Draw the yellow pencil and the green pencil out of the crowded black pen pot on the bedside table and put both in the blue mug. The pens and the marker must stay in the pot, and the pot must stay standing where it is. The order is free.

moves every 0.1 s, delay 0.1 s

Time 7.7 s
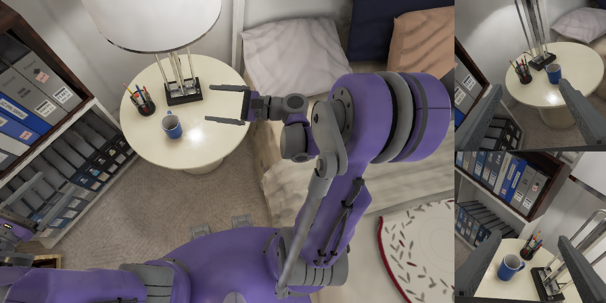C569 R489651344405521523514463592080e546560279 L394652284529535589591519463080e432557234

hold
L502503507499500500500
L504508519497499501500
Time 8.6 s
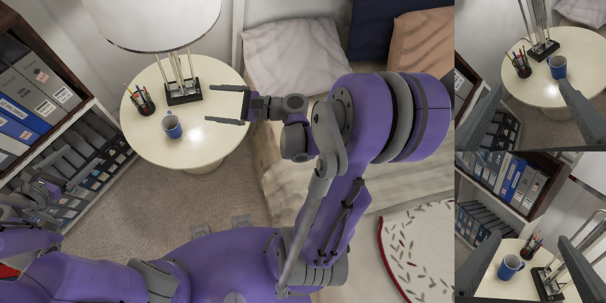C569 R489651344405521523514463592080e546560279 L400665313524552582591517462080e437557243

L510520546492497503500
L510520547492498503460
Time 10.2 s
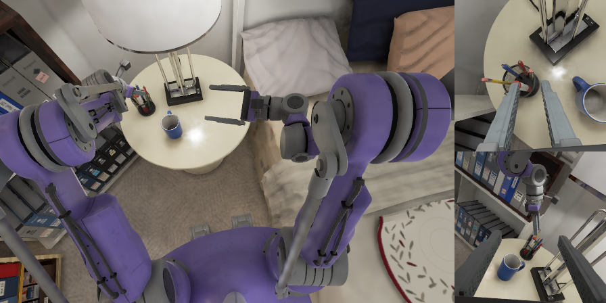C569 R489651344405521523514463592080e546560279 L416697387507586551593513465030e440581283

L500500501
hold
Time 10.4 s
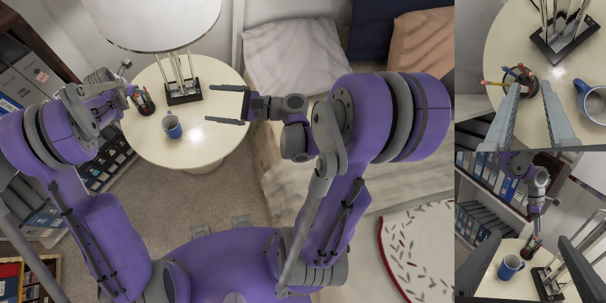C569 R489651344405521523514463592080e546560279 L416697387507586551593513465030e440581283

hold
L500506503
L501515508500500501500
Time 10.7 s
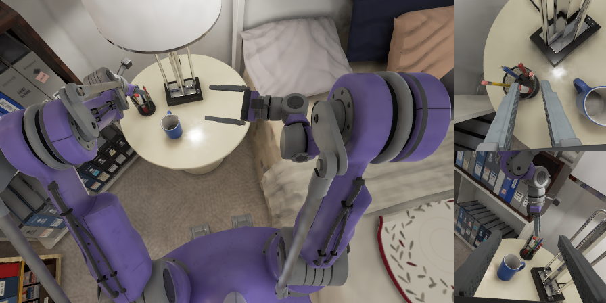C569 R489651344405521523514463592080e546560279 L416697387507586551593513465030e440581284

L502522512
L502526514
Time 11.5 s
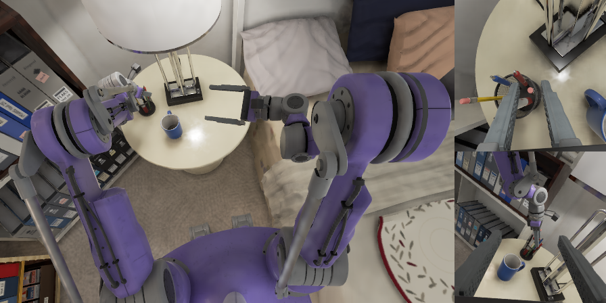C569 R489651344405521523514463592080e546560279 L417711395506586551593514465030e439593292

hold
hold
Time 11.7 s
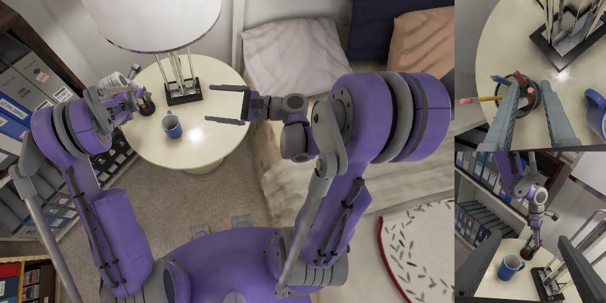C569 R489651344405521523514463592080e546560279 L418711395505586551593515465029e439593292

hold
hold
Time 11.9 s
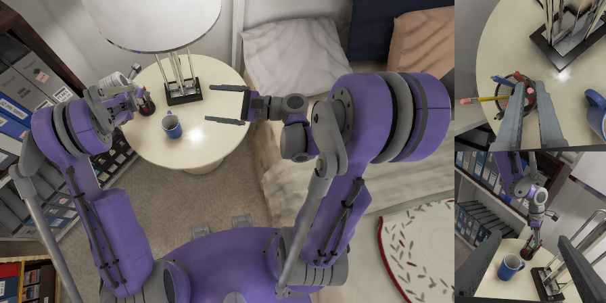C569 R489651344405521523514463592080e546560279 L418711395505586551593515465008e439593292

hold
hold
hold
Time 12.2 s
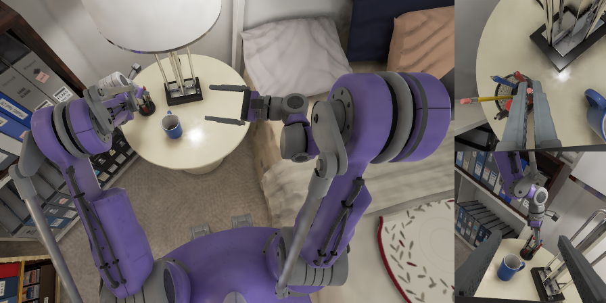C569 R489651344405521523514463592080e546560279 L417711395505586551593515465006e439593292

L500489498502500499500
L499476494505500498500
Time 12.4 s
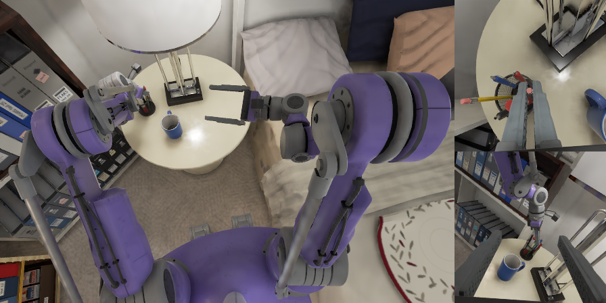C569 R489651344405521523514463592080e546560279 L418709394506585552593515465006e439591291

L497468488510500496500
L496466482514500494500
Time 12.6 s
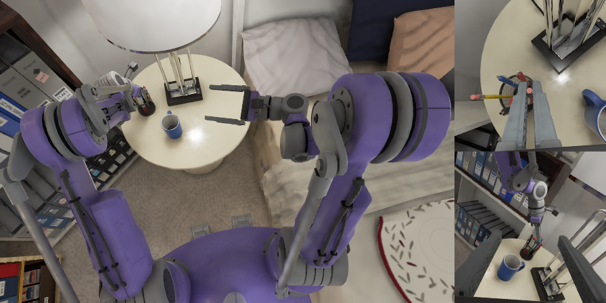C569 R489651344405521523514463592080e546560279 L417702392508581558593515466006e439586287

L494466480517500494500
L496467479516501494500
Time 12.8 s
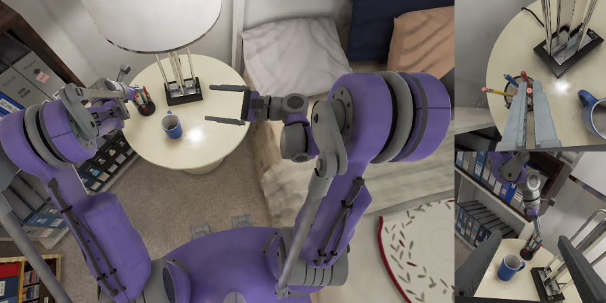C569 R489651344405521523514463592080e546560279 L416696389511576565594514468006e438583284

L505467477511502494500
L516467474505503496500
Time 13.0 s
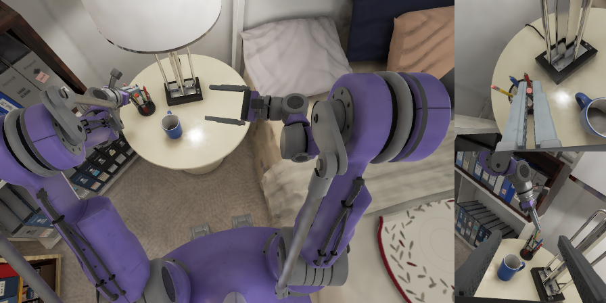C569 R489651344405521523514463592080e546560279 L416689384514567573594514469006e437578279

L529478470498505499500
L539492468492507500500
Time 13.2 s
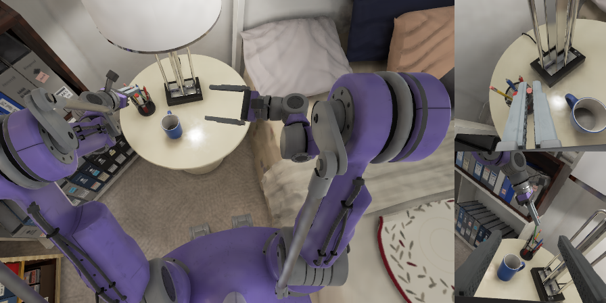C569 R489651344405521523514463592080e546560280 L422682376518566572593512465006e441570271

L543499467490507501500
L542500468490506501500
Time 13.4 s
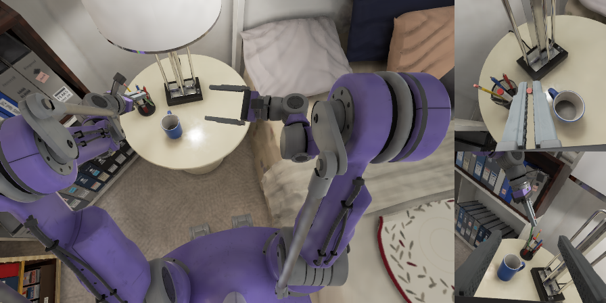C569 R489651344405521523514463592080e546560279 L432681369521572566591510460006e445566267

L533500473492505501500
L522501481495503500500
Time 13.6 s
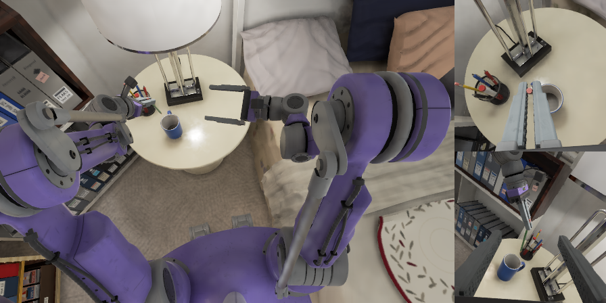C569 R489651344405521523514463592080e546560279 L439681363523576561589509456006e448563263

L511501490
hold
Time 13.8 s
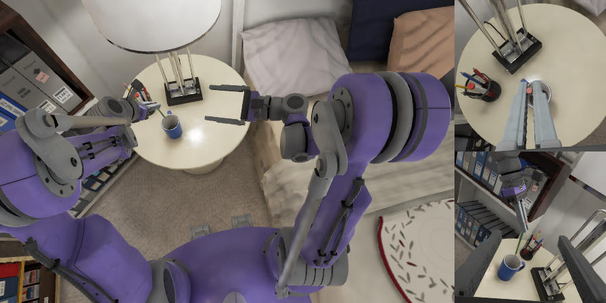C569 R489651344405521523514463592080e546560279 L442682361524577560589508455006e449562263

hold
hold
L502513503498500502500
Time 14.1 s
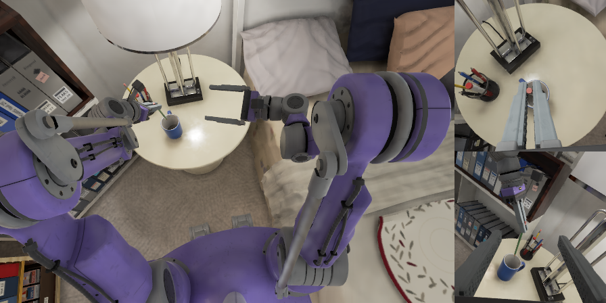C569 R489651344405521523514463592080e546560279 L442682360524577559589507455006e449562262

L504526507494500503500
L506534513489500505500
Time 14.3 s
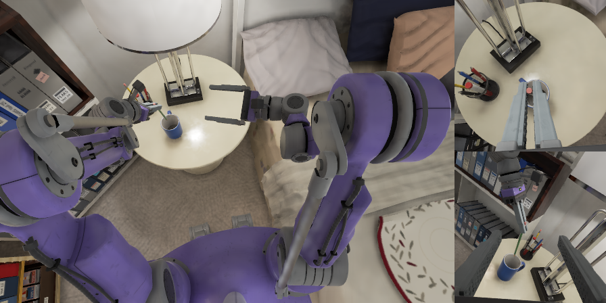C569 R489651344405521523514463592080e546560280 L443685361523578558589508454006e448565267

L508538516486501508500
L509540516487500508500
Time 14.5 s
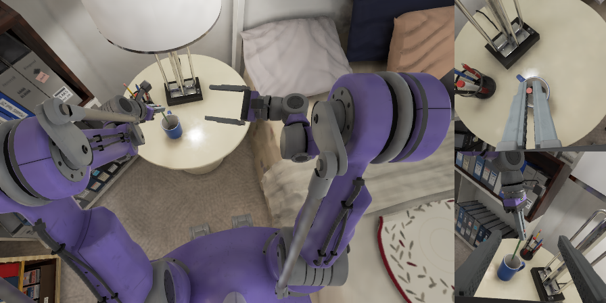C569 R489651344405521523514463592080e546560279 L444693364519584550588507454006e449569273

L507539513489500506500
L504531507493500504500
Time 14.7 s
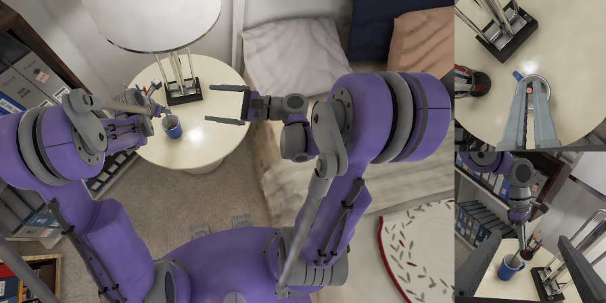C569 R489651344405521523514463592080e546560279 L446702368515590542588508453006e450575280

L501521502497500502523
L500510500500500500500
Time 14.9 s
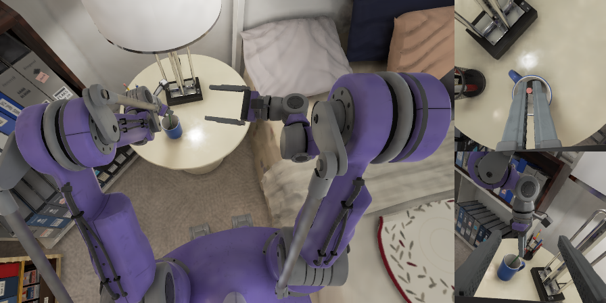C569 R489651344405521523514463592080e546560279 L447708369512592538588508452006e450579284

hold
hold
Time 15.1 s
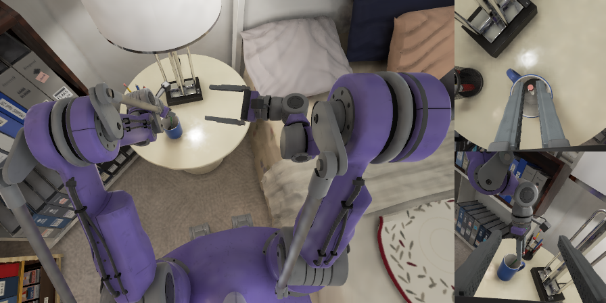C569 R489651344405521523514463592080e546560279 L447710369513592538588508452029e450579284

hold
hold
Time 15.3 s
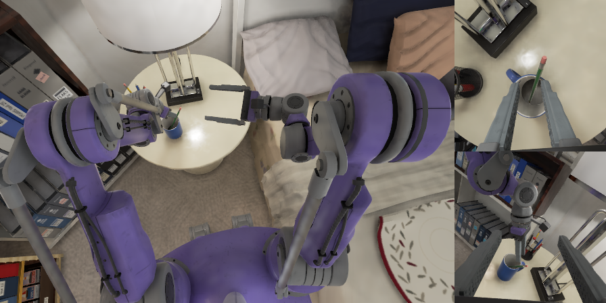C569 R489651344405521523514463592080e546560279 L447710369513592538588508452029e450579284

hold
hold
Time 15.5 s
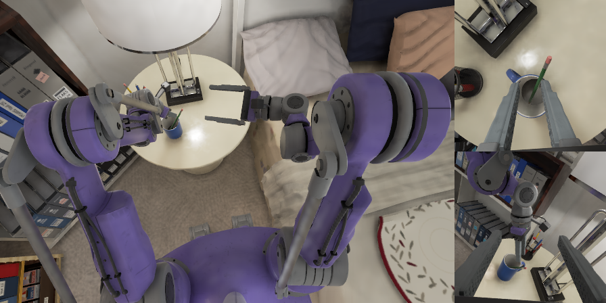C569 R489651344405521523514463592080e546560279 L447710369513591538588508452029e450579284

L498489495
L494478492500499500500
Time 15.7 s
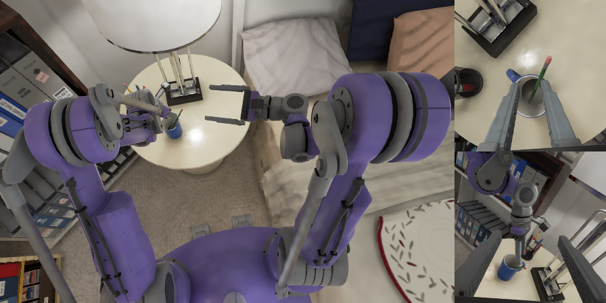C569 R489651344405521523514463592080e546560279 L447709369513591538588508452029e450579284

L482473498499497499500
L469476509498494497500
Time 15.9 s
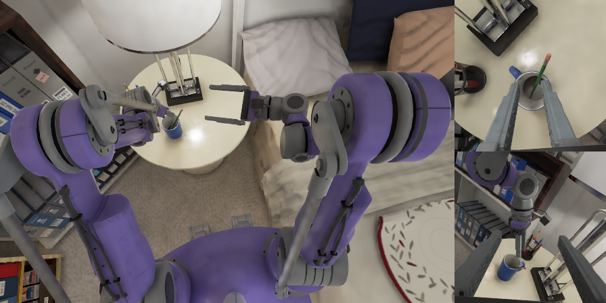C569 R489651344405521523514463592080e546560280 L443702367512592538589507454029e449574279

L461485518498492495500
L458493524498491495500
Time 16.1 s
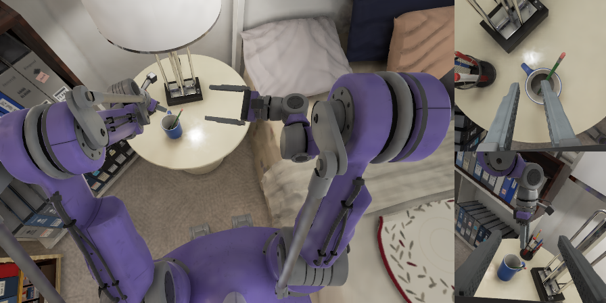C569 R489651344405521523514463592080e546560279 L435698371513592537591503459029e446574278

L457497527498490495500
L458498527497489495500
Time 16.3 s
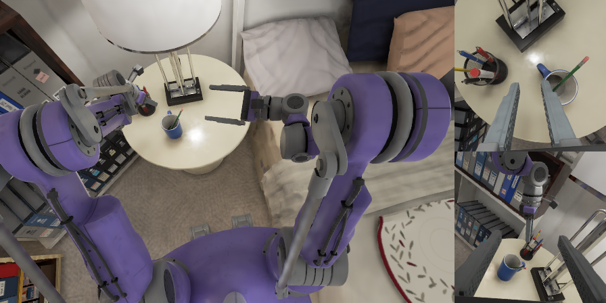C569 R489651344405521523514463592080e546560279 L428698375514592537593500464029e444576279

L458499527497489495500
L457499527498490495500
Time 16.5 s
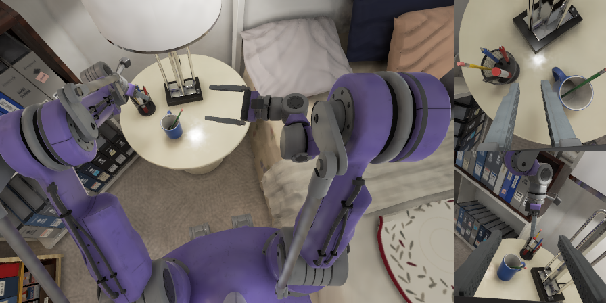C569 R489651344405521523514463592080e546560279 L418697381515592535596495472029e440580282

L458499526498491495500
L461498525498492496500
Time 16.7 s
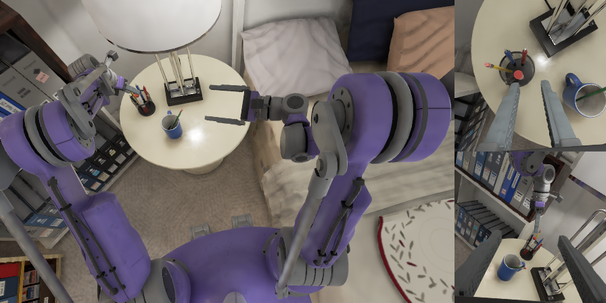C569 R489651344405521523514463592080e546560279 L407697388516592535598490481029e434588287

L469499520499494497500
L478499514500496499500
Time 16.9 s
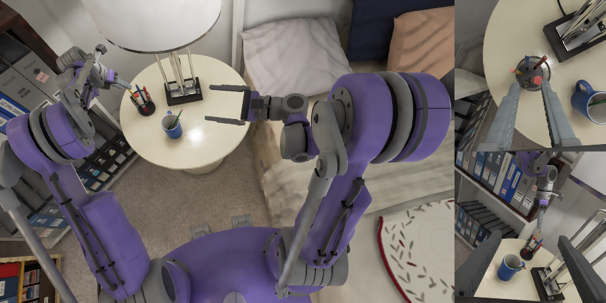C569 R489651344405521523514463592080e546560279 L400697393517592534598487486029e430594289

L489499507500498500500
L496500502
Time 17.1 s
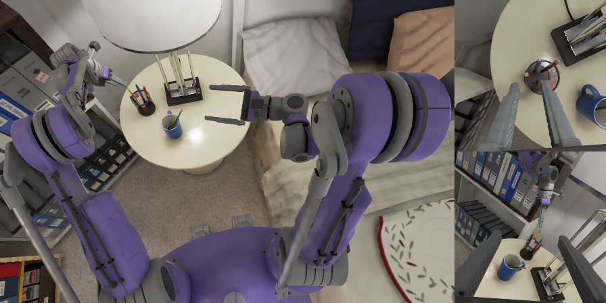C569 R489651344405521523514463592080e546560279 L397696395517592534598487488029e429596290

hold
L500500500
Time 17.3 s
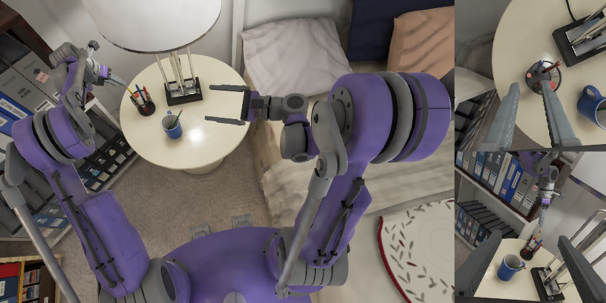C569 R489651344405521523514463592080e546560279 L396697395517592534598487488029e429597290

L501501501
L502510504
L503519507
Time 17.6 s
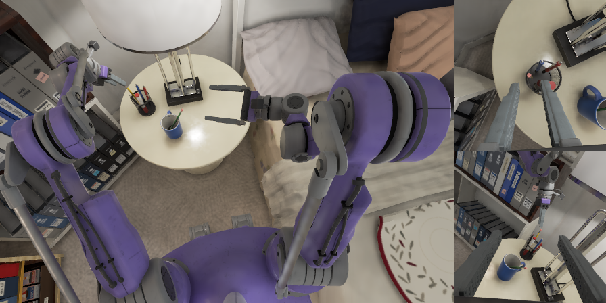C569 R489651344405521523514463592080e546560279 L397697395517592534598487488029e429598291

L504525509
L505528510501500500500
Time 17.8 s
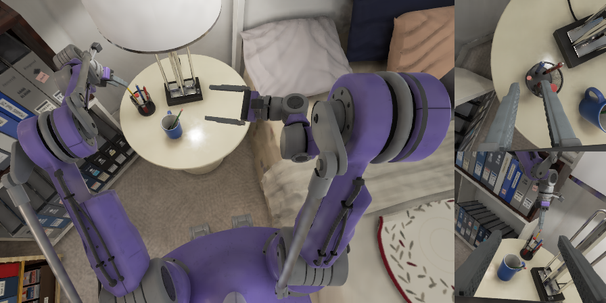C569 R489651344405521523514463592080e546560279 L397702397517592534598487488029e429602293

L504524508
L503516506
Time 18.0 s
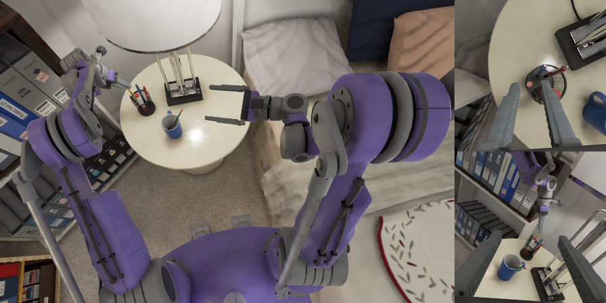C569 R489651344405521523514463592080e546560279 L399708399517592535598487488029e428606294

L501508503
hold
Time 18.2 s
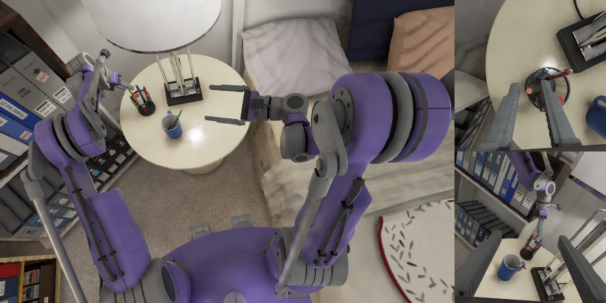C569 R489651344405521523514463592080e546560279 L399711400517592535598487488029e428608295

hold
L500499500500500500470
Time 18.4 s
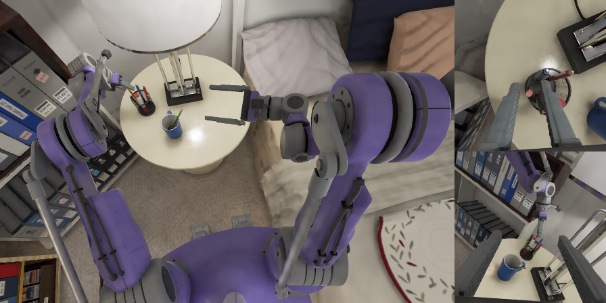C569 R489651344405521523514463592080e546560279 L399711400517592535598487488029e428608295

hold
L500500500
hold
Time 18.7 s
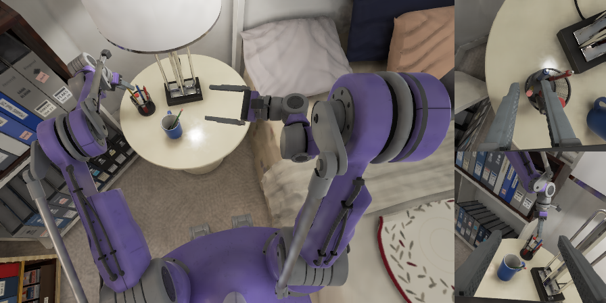C569 R489651344405521523514463592080e546560279 L399711400517592535598487488024e428608295

hold
hold
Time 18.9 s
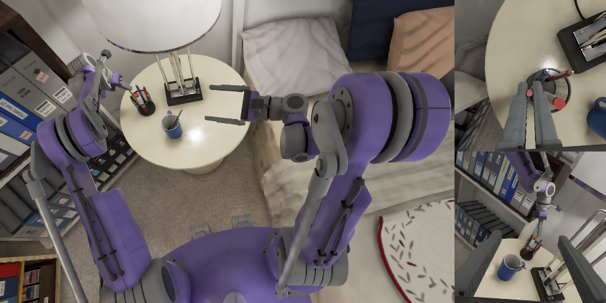C569 R489651344405521523514463592080e546560279 L399711400517592535598487488006e428608295

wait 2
L499488499501500500500
L498475497503500499500
